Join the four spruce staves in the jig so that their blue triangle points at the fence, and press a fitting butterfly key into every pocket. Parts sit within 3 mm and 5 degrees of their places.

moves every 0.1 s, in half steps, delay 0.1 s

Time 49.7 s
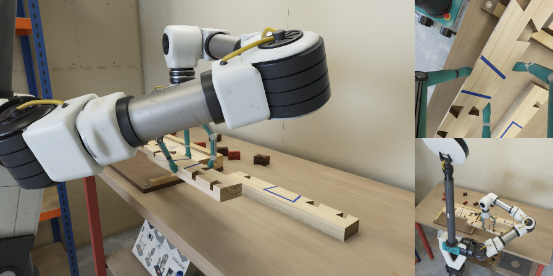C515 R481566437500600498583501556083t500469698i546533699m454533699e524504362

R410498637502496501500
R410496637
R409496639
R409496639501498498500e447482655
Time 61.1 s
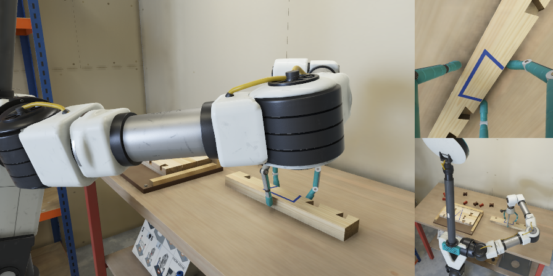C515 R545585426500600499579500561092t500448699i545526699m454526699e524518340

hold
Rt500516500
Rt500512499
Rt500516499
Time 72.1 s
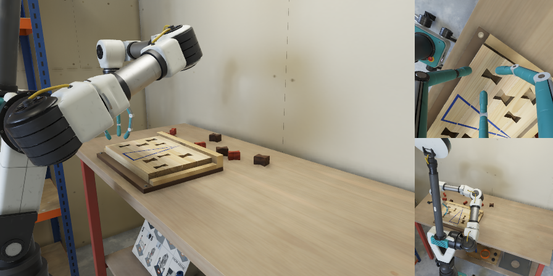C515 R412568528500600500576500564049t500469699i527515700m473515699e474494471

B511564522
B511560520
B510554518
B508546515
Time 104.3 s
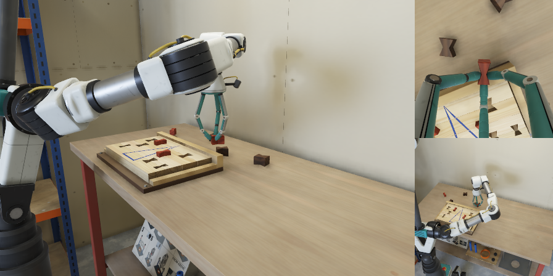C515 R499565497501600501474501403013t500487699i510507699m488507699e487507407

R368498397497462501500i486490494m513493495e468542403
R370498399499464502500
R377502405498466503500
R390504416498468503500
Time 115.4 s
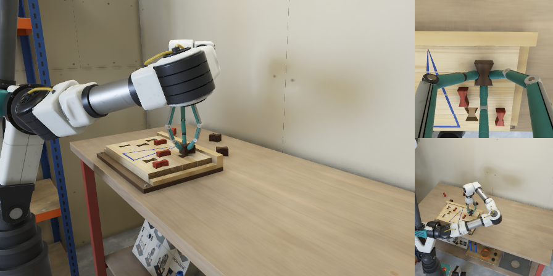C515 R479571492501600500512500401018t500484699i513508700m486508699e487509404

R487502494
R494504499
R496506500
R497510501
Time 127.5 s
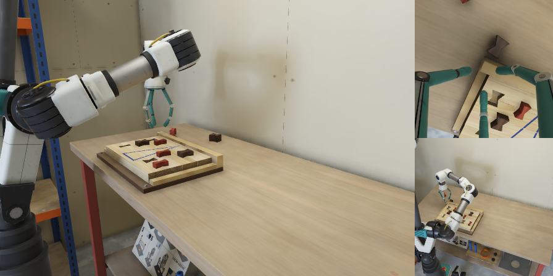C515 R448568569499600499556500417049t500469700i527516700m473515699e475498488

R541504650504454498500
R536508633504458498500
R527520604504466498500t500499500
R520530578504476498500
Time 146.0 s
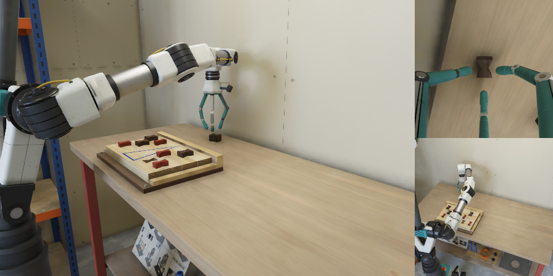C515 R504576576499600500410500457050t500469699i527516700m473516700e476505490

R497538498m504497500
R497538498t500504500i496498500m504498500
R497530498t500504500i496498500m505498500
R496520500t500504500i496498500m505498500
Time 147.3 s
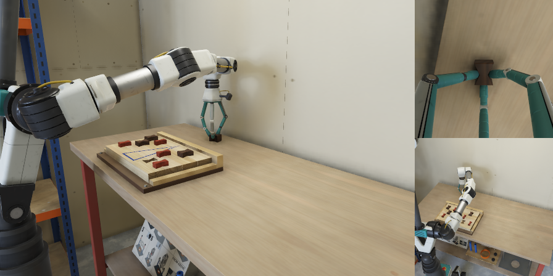C515 R504584576500600500410500457020t500483700i514508700m487508700e477508490

Rt500510496i485492494m514492494
R497496498i486493495
hold
R497496498
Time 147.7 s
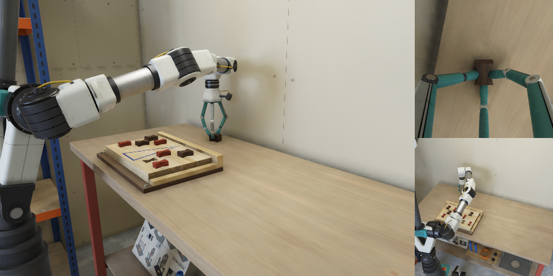C515 R504584576500600500410500457018t500484698i514508699m488507699e477508490

hold
hold
R496474500
R496446500
R495408497
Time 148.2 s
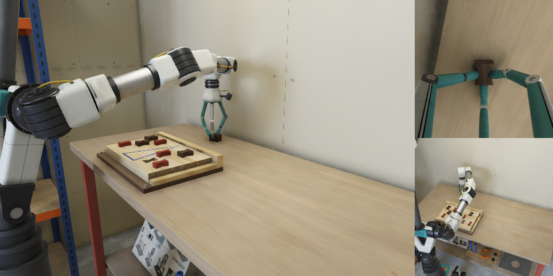C515 R504582576500600500410500457018t500484698i514508699m488507699e477506490

R490386489
R474392458500496500500e500436462
R453412419498490499500
R434446382498476499500
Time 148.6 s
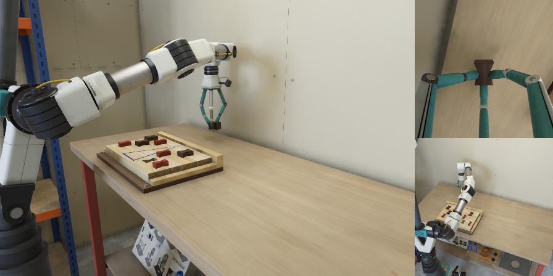C515 R502566573501600500410501456018t500484698i514508699m488507699e476496484

R422470360499462502500
R414488350499450502500
R412496349499442502500
R410498348499438502500
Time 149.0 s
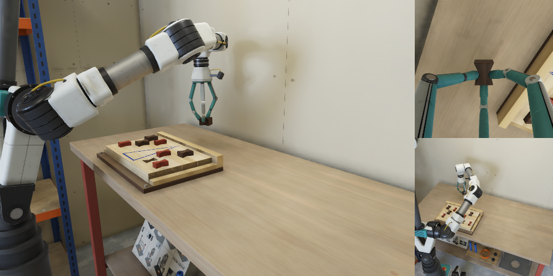C515 R491561552501600500421501439018t500484698i514508699m488507699e483489458

R410498348499436502500e521506356
R410498348497436501500e513512360
R410498348497436501500e507518363
R410498348497436501500e505532367
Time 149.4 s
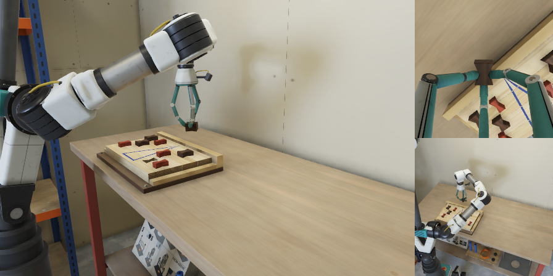C515 R477561527502600501446502416018t500484698i514508699m488507699e486490435

R412500349496436502500e501540369
R413498348496434502500e495548370
R414500350496436502500e491554374
R419504361497440501500e485556383
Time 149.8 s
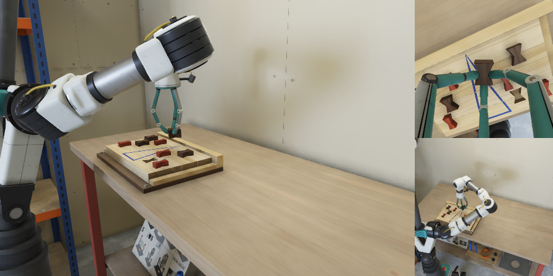C515 R464561503501600501479501402018t500484698i513508699m488507699e486496414

R427512378497448501500e486558397
R445528410499460502500e486552421
R464542440499474502500e491550445
R479548469
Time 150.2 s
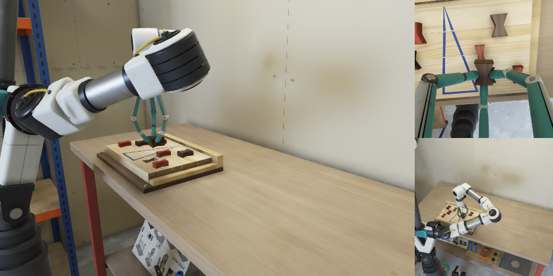C515 R453564484501600501506501400018t500484698i513508699m488507699e483504400

R490542486497494501500
R493526496
Rt500508498i486491495m513492495
hold
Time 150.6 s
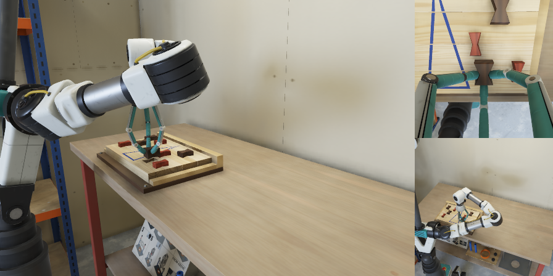C515 R452571481501600500510500401018t500484698i513508699m488507699e484507399

hold
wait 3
R499498502
hold
hold
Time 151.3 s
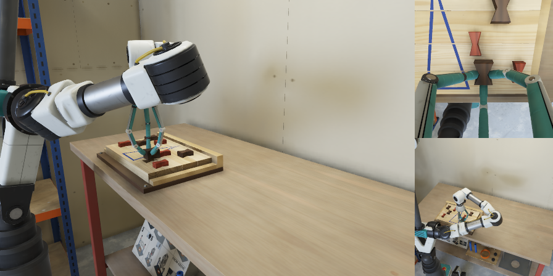C515 R452571481501600500510500401018t500484699i513507699m488506699e484507399

hold
R497496501
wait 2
R490498496500498500500
R488500493
R488502493
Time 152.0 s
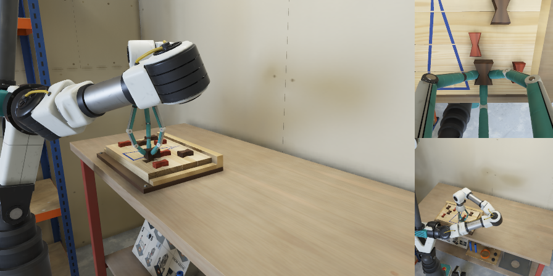C515 R452571481500600500511500401018t500484699i513507699m488506699e484507399

R491502495
R494504499
R496506500
R496510500
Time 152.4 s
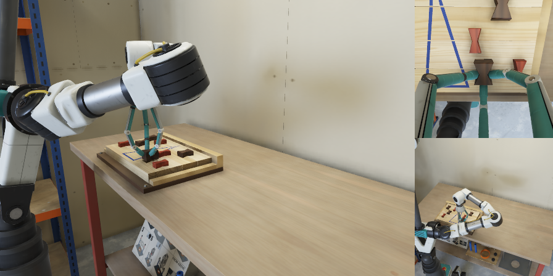C515 R451572480500600500511500401018t500484699i513507699m488506699e484507399

R497512501
hold
R497504501
hold
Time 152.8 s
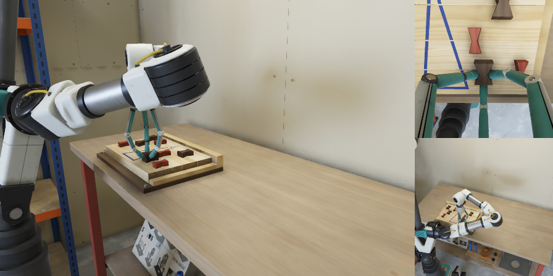C515 R451574480500600500511500401018t500484699i513507699m488506699e484508399

hold
hold
R497506501
R497512501
R497516501
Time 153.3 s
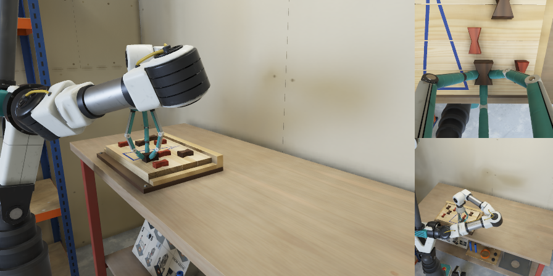C515 R451575480500600500511500401018t500484699i513507699m488506699e484509399

R497514501
hold
R496504500
hold
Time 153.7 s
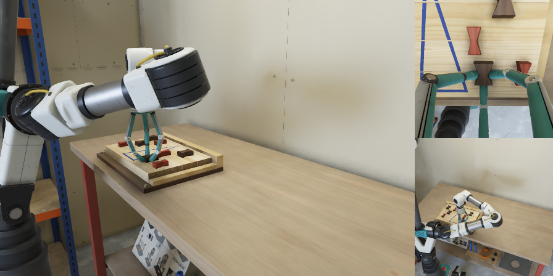C515 R451576480500600500511500401017t500484699i513507699m488506699e484509399

hold
R497500501t500507498i490494496m509494496
R497496501t500502499i497498499m503498499
R497490501t500499500i501500500m499500500
R497484501t500499500i501501500m499501500
R497470501t500498500i501501500m499501500
R497454501t500498500i502501500m498501500
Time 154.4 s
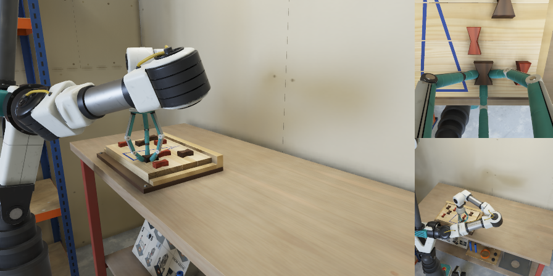C515 R451575480500600500511500401021t500482699i515508699m486507699e484509399

R499424506t500494500i505503500m494503500e493474500
R499398516t500489500i510506500m489507500e493458512
R506380544t500484500i514508500m485509500e496436537
R510376572e499424563
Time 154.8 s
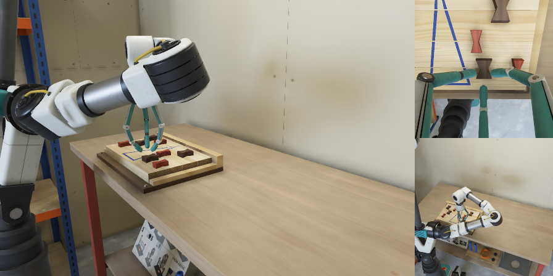C515 R451563482500600501511501401039t500473699i522513699m478512699e483502401

R514388588i507504500m493504500e500424580
R514406591e497432581
R511428577m499501500
R510448560500500500500
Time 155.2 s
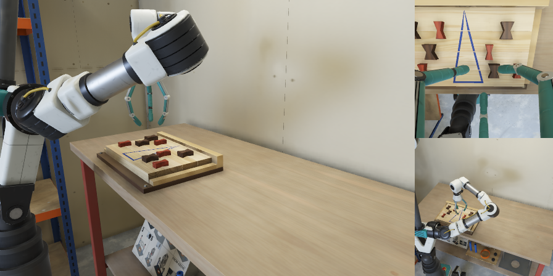C515 R453546495500600500511500401059t500464699i531518700m469518699e483490415

R503468537
hold
R499492506
hold
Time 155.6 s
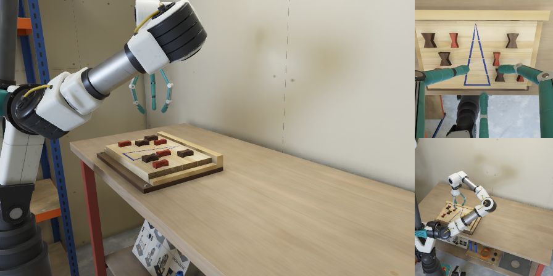C515 R454541501500600500511500401060t500463699i531518700m469518699e482487419

hold
hold
hold
hold
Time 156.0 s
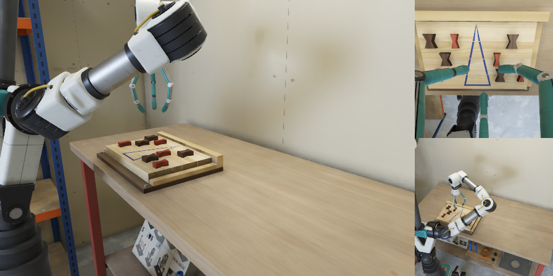C515 R455541501500600500511500401060t500463699i531518700m469518699e482487419

hold
hold
hold
hold
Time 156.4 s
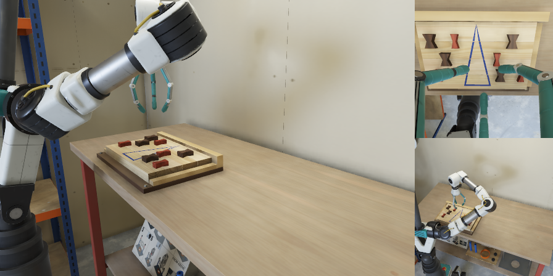C515 R455541501500600500511500401060t500463699i531518700m469518699e482487419

done
